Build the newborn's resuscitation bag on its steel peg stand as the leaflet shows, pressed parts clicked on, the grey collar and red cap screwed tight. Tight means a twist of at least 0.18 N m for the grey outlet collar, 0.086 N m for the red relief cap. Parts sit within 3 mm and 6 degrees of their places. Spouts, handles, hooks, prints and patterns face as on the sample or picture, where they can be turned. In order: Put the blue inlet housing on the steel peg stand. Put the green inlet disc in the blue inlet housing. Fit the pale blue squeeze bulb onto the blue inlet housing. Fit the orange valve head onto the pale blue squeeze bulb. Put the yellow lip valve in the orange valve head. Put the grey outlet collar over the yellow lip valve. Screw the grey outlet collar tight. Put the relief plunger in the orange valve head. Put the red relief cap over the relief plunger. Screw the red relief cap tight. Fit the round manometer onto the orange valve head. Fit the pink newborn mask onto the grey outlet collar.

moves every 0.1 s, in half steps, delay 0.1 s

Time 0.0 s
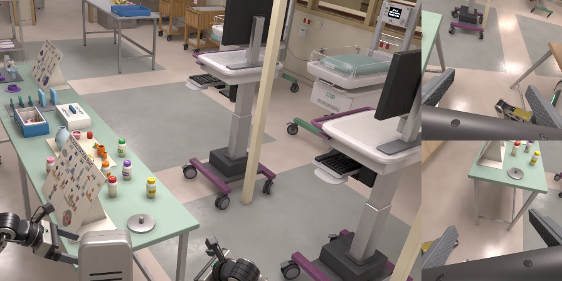C527 R516710462449558563559470575110e591732422 L431719481578555529540492409110e349750464

hold
R500498500 L500498500
R500490500e500490500 L500490500e500490500
R500478500e500478500 L500478500e499478498
R500468500e502468499 L500468500e499468498
R500462500e500460500 L500460500e499460498
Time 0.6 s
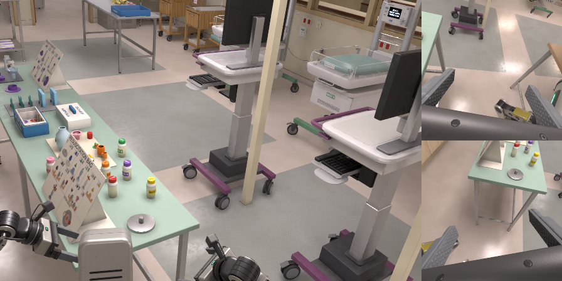C527 R516706462449558563559470575110e591728422 L431715481578555529540492409110e349745464

R500454500e499456503 L500454500e504454505
R500448500e495452504 L500448500e507454510
R500456500e499458503 L500456500e504458505
R500460500e500460500 L500460500e500460500
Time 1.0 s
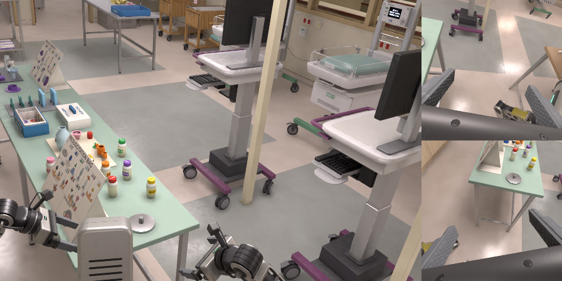C527 R516696462449558563559470575110e590718423 L431705481578555529540492409110e350735465

R500458500e500460500 L500460500e500460500
R500462500e500462500 L500462500e500462500
R500464500e502464499 L500464500e499462498
R500462500e502460499 L500460500e499460498
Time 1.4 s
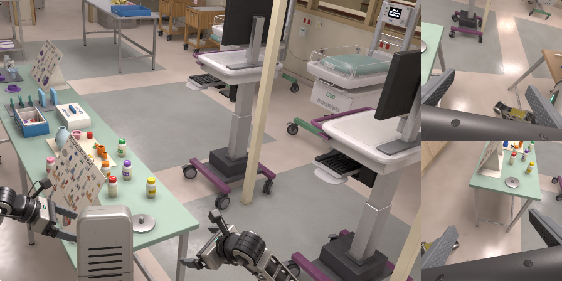C527 R516687462449558563559470575110e590709423 L431696481578555529540491409110e350727465

R500458500e500458500 L500458500e500458500
R500458500e500458500 L500458500e500458500
R500458500e500458500 L500458500e500458500
R500458500e500458500 L500458500e500458500
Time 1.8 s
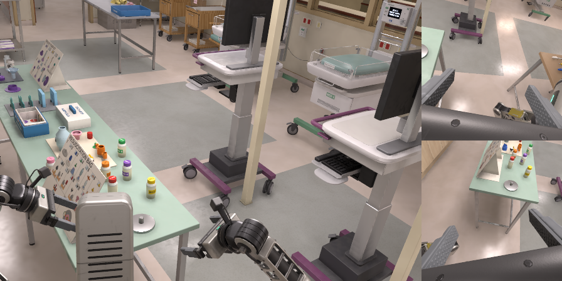C527 R516678462449558563559470575110e590700423 L431687481578555529540492409110e350717465

R500460500e500458500 L500460500e499458498
R500458500e500458500 L500458500e499458498
R500458500e500458500 L500458500e500458500
R500456500e500456500 L500456500e501458502
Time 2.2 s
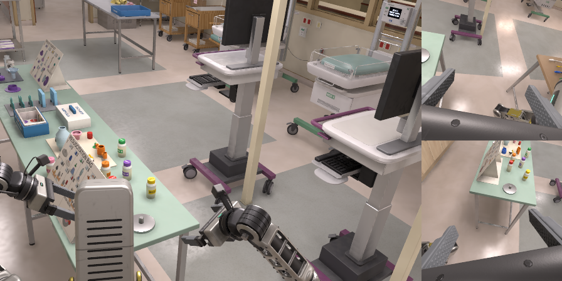C527 R516668462449558563559470575110e590690423 L431678481578555529540492409110e350708465

R500456500e499456498 L500456500e500456500
R500462500e499460498 L500462500e499460498
R500466500e502464499 L500466500e498464496
R500472500e504468494 L500472500e492466488
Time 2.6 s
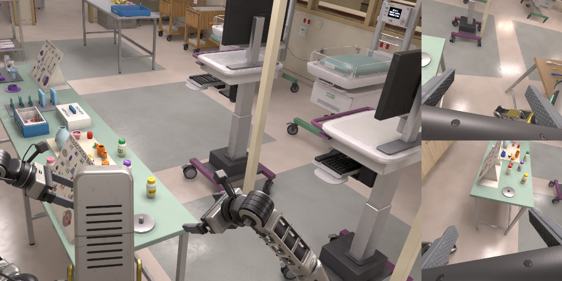C527 R516659462449558563559470575110e590681423 L431669481578555529540492409110e350699465

R500480500e504476494 L500480500e493476490
Le498488496
hold
hold
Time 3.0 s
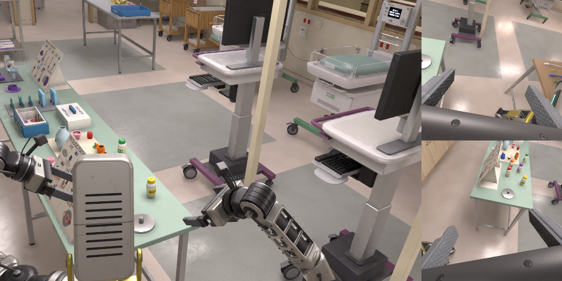C527 R516656462449558563559470575110e591678422 L431665481578555529540492409110e349696463

hold
hold
L483492512502492499500
L463484526504482498500
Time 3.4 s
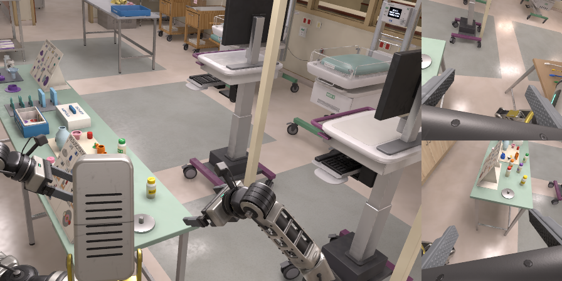C527 R516656462449558563559470575110e591678422 L431665481578555530540492409110e349696463

L443476539506472499500
L430470550506466499500
L425468552506464499500
L423468553506464499500
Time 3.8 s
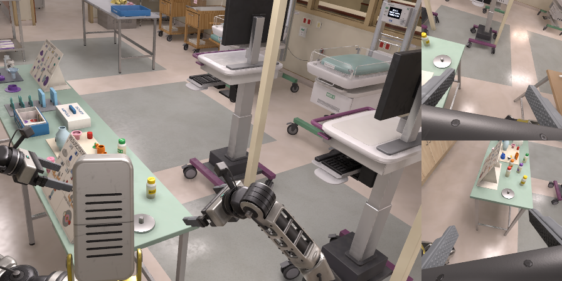C527 R516656462449558563559470575110e591678422 L417659490570552548559495420110e346694458

L423468553508462498500
L421468554508462498500
L420468552508462498500
L422468551508462498500
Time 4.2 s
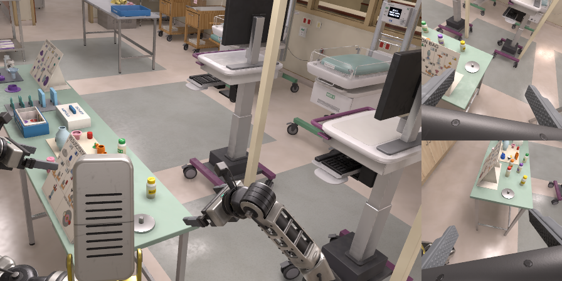C527 R516656462449558563559470575110e591678422 L400652502554548569579498439110e346693457

L422466551508462498500
L422466551506464499500
L431472542506468499500
L445478534506472499500
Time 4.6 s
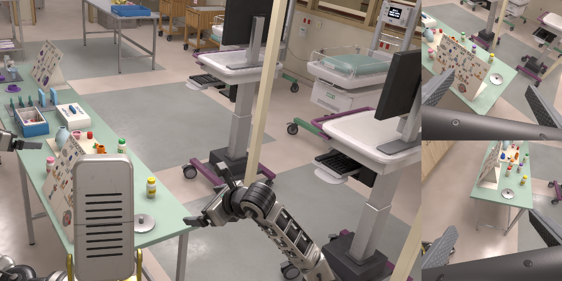C527 R516656462449558563559470575110e591678422 L382645513533544583593499463110e347690459

L463484524504480500500
L476490515503490501500
L486494508502494499500
L494496505
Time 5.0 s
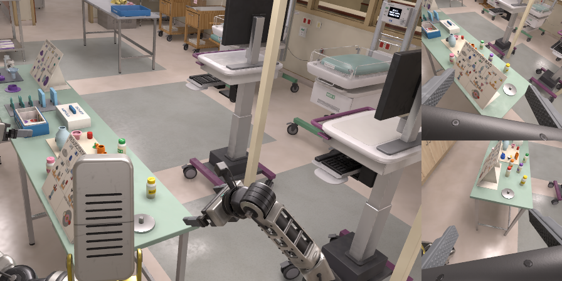C527 R516656462449558563559470575110e591678422 L375642517522542588597500475110e348689460

L499498503500498500500
hold
hold
hold
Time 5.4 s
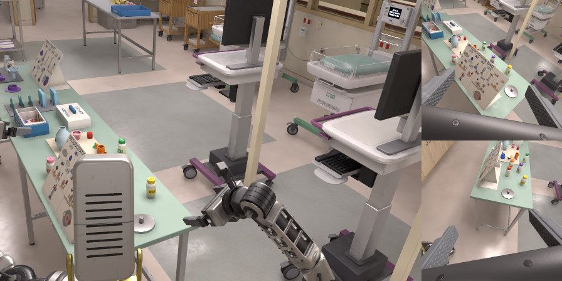C527 R516656462449558563559470575110e591678422 L374642518521542588597500477110e348689460

B502500498
B507500491
B515500480
B523499469
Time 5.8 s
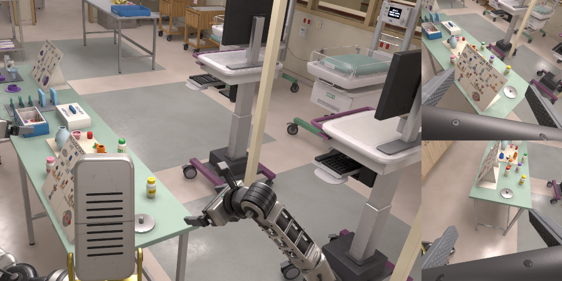C527 R518655463451558565561470573110e592678422 L378642523524542588597500474110e350689466

B531499460
R503500501 L504500505 B538498452
B544498444
B548497437
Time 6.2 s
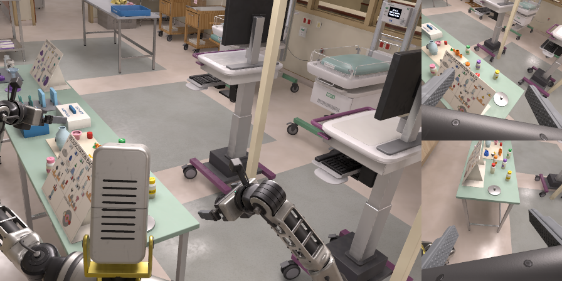C527 R530655471461558571571470564110e597678419 L401642551536542583592500460110e365689498

B552497431
B556496426
L503500501 B558496424
B559496422
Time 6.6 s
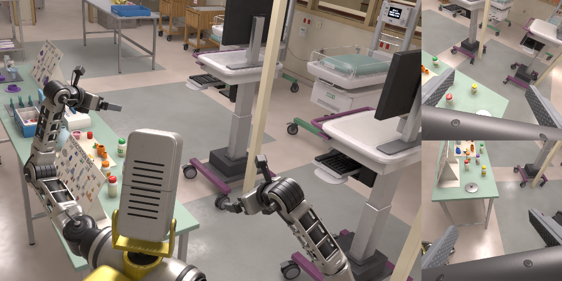C527 R551655478478558578583470546110e605678412 L443642585554542573580500441110e396689542

B560496422
R501500497 B559495423
B556496426
B553496430
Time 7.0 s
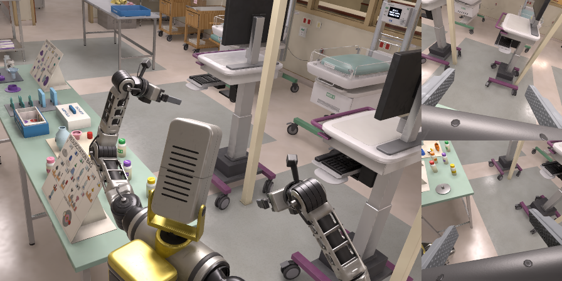C527 R574656481497558581592470525110e610678404 L495642610570542558564500423110e438689579

B550497435
B545498441
R500500500 B539498449
B532498457
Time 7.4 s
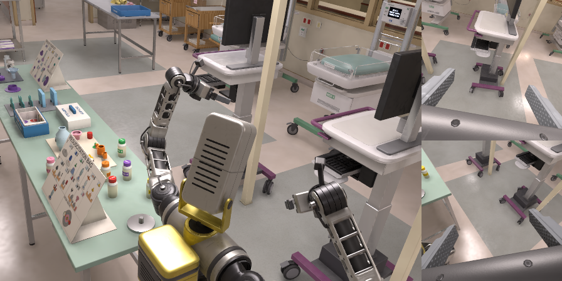C527 R594656478513558580595470506110e614678396 L542642621580542543547500412110e477689601

L494498496 B525499466
L495498498 B518500476
B510500487
R496500502 L496500500 B504500497
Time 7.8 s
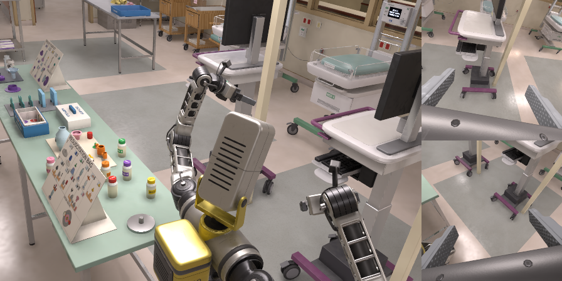C527 R600656477518558579595470501110e615678393 L556642623582542538542500409110e494689607

L495498498 B504500505
B508500511
R503500503 B514500516
B520501522
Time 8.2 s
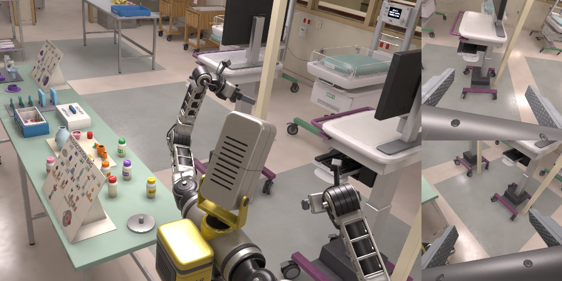C527 R603655482515558580595470504110e620678398 L554642626581542541545500411110e493689608

L501502502 B526501528
B531501534
B535501540
B539502545
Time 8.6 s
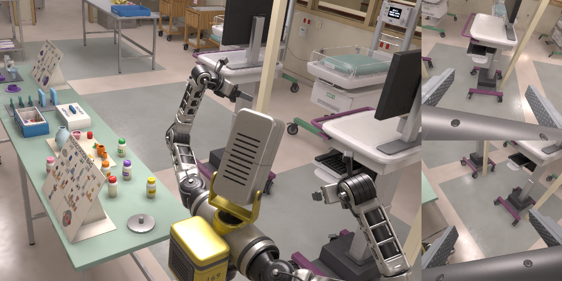C527 R615656499506558581594470515110e639678415 L550642636576542550555500417110e491689611

L498500501 B544502549
R499500503 B548502554
B552503559
B555503563
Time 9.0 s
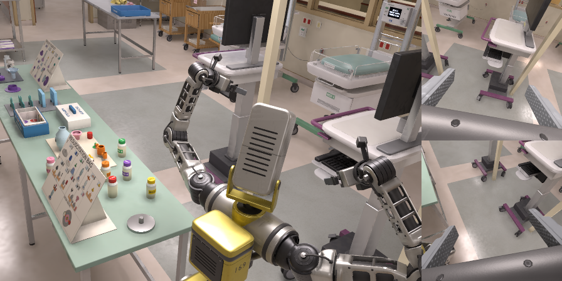C527 R627656522494558581591470529110e666678447 L542642648568542561567500426110e487689616

R499500503 B558503566
B561504570
B564505573
B567505576
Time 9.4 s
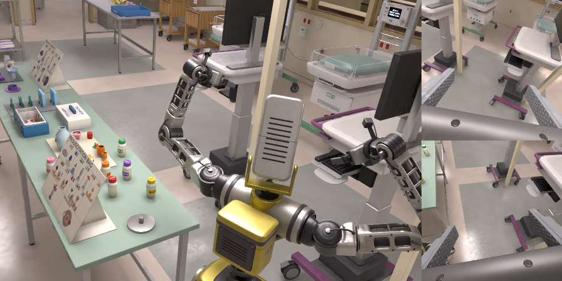C527 R638656559477558578583470547110e692678494 L528642664553542574581500442110e482689621

B569505578
L498500501 B570505580
B571505581
B572506582
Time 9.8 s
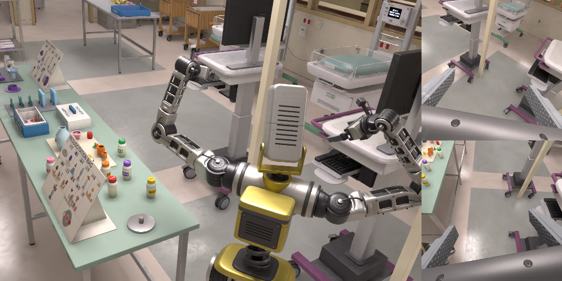C527 R640656604458558570569470566110e709678554 L508642678533542585593500463110e474689625

B572506583
B572506583
B572505582
R498500501 B572505581
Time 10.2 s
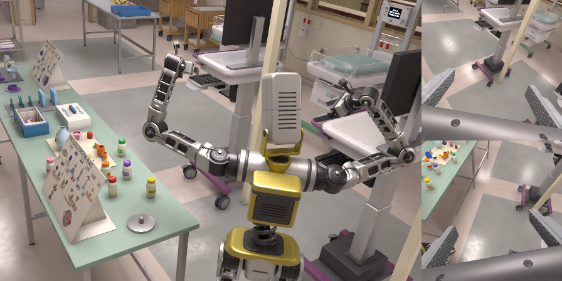C527 R629656654440558555547470583110e710678618 L481642688508542591600500491110e465689627

B571505580
B569505579
B567505577
B564505574
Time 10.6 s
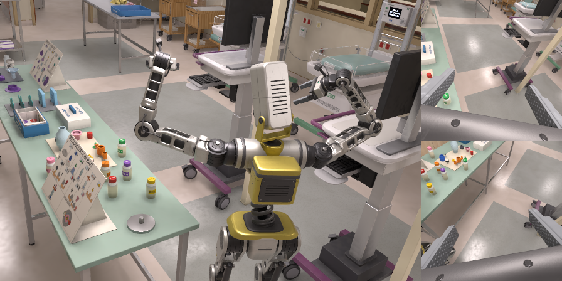C527 R609656693429558539525470592110e696678678 L457642690486542590599500516110e456689626

B562504571
B559504568
L500500500 B556503564
B553503560
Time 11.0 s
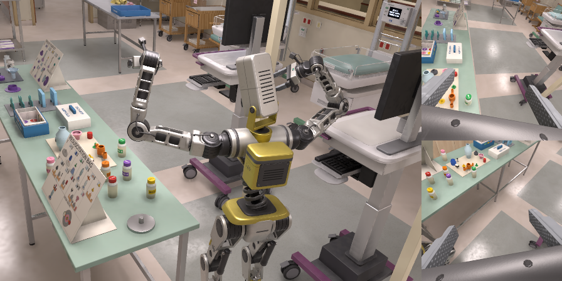C527 R588656718423558525508470595110e672678725 L439642687470542586594500533110e448689624

B549502556
B545502551
B541502546
B536501541
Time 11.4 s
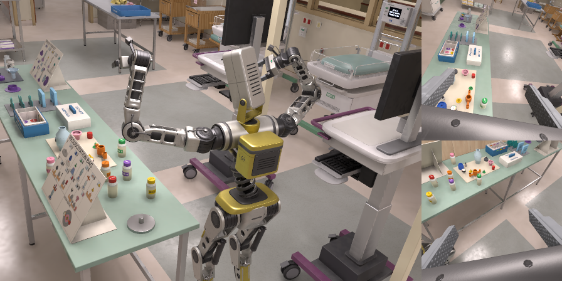C527 R563656738420558511491470595110e648678757 L422642682455542579587500549110e443689622

L500500500 B531501536
R504500498 B526501530
B521501524
L500500500 B516500518
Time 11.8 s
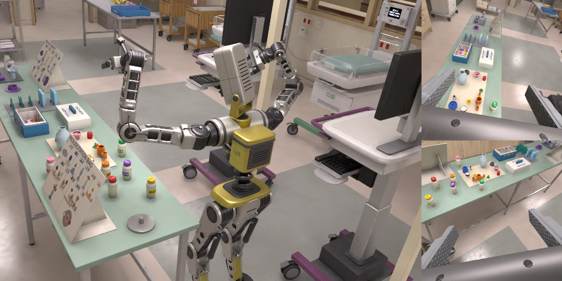C527 R551656746419558504484470594110e631678774 L415642678449542575583500556110e440689620

B511500513
R504498498 L503500501 B506500507
B503500507
B503500519
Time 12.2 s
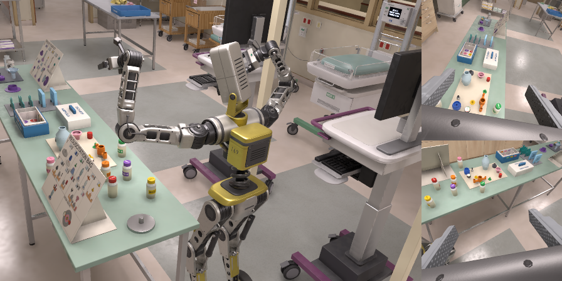C527 R547655748419558502481470593110e626678779 L413642676447542574581500559110e440689619

B506500536
L497500497 B508500548
R496502500 B508500550
B507500541
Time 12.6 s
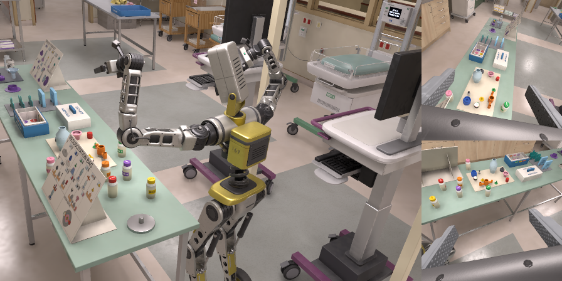C527 R535656748419558491469470590110e609678789 L411642659438542566572500569110e446689606

B504500524
hold
R503500503 L502500504 B500500501
B500500501
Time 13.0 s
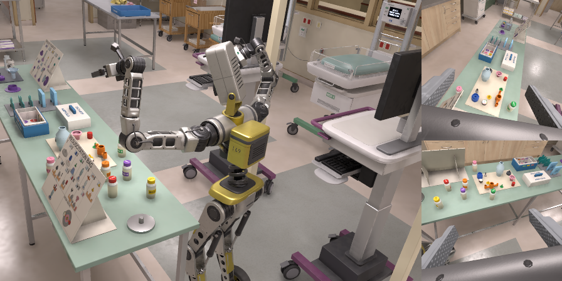C527 R531656747420558488465470589110e603678792 L411642653435542563569500572110e448689602

B501500504
B501500506
L500500500 B501500508
B502500509
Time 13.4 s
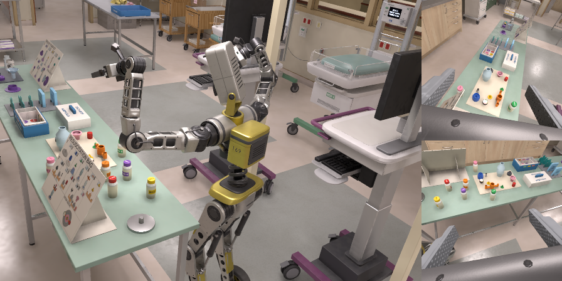C527 R529656747420558487463470588110e601678793 L411642651434542562568500573110e449689600

B502500510
B502500511
B502500512
B502500513
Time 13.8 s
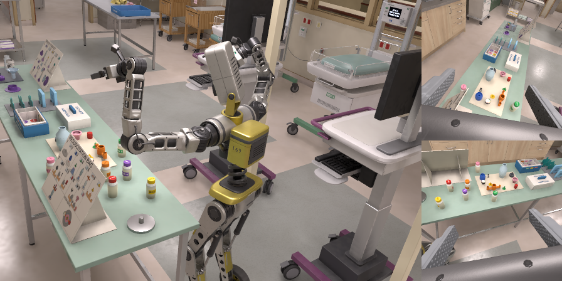C527 R526656747420558484460470587110e596678795 L411642647432542560566500575110e451689597

B502500514
B502500515
B503500516
B503500516
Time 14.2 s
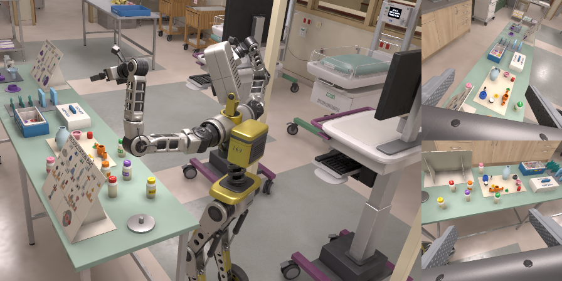C527 R522656746421558480456470585110e590678797 L412642641429542557562500578110e453689593

B503500517
B503500517
B503500517
B503500517
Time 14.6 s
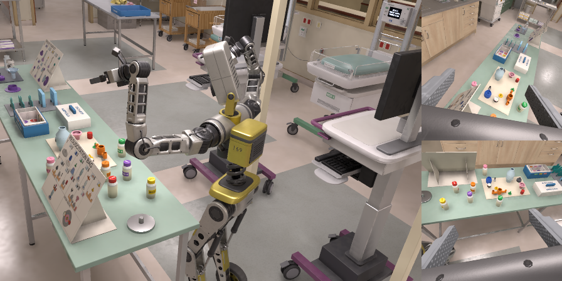C527 R517656745422558476452470582110e582678800 L413642634426542553558500582110e457689589

B502500517
B502500517
B503500517
B503500517
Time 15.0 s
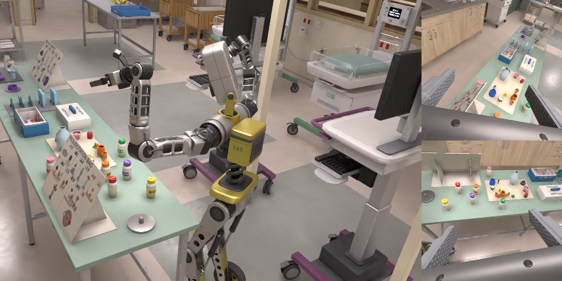C527 R513656744424558472448470580110e575678802 L414642627423542549553500584110e461689584

B503500516
B502500514
B502500513
B502500513
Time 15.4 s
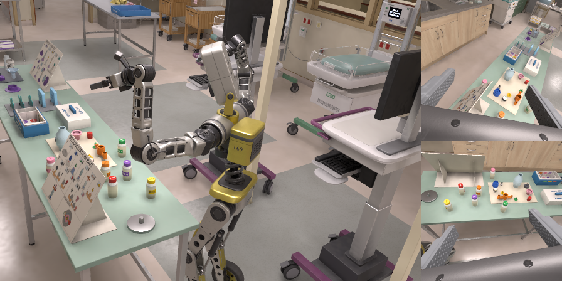C527 R508656742425558468444470577110e568678803 L416642621421542545549500587110e464689580

B502500513
B502501511
B502501509
B501500508
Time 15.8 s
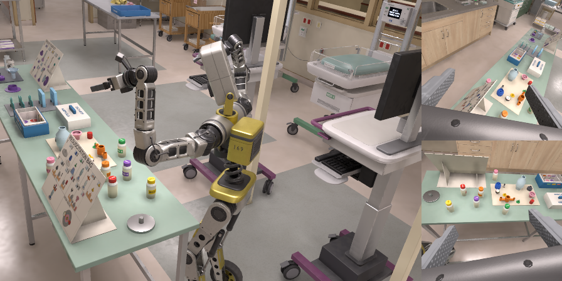C527 R506656741426558466442470575110e563678804 L417642617420542542547500589110e466689578

R500500500 B501499507
B501500506
B501500504
B500500502
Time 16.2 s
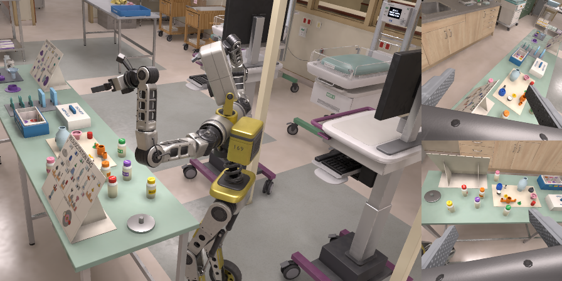C527 R504656740427558465440470574110e560678804 L417642615419542541545500589110e468689576

hold
hold
hold
hold
hold
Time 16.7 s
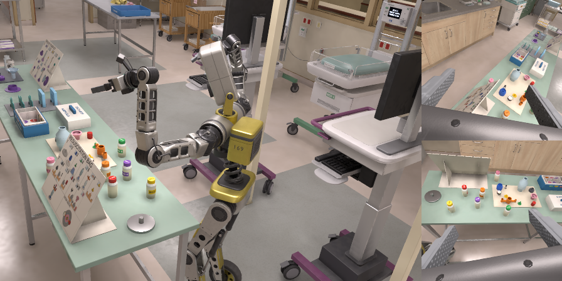C527 R504656740427558465440470574110e560678804 L418642615419542541545500589110e468689576

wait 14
B500500504
B500500517
B500500534
L500500496 B500500549
